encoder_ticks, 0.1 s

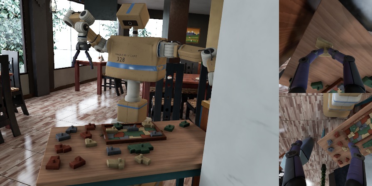R joints 131 25 -104 106 -84 35 79, 359 -196 1089, 0 0 -100, 0 100 0, 126, tips 0 -74 146, 0 74 147. L joints 88 70 -121 62 -58 14 -105, 319 627 794, 1 0 -100, 98 -20 1, 8, tips 0 14 146, 0 -11 146. Torso joints 500. Base. Camera 1466 684 1261, -89 -38 -23, -41 91 5
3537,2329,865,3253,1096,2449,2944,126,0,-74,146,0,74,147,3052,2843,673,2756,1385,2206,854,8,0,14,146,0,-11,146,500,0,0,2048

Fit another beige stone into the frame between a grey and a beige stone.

3537,2329,865,3252,1096,2449,2944,126,0,-74,146,0,74,147,3080,2881,727,2928,1323,2110,1039,0,0,1,140,0,8,137,500,0,0,2048
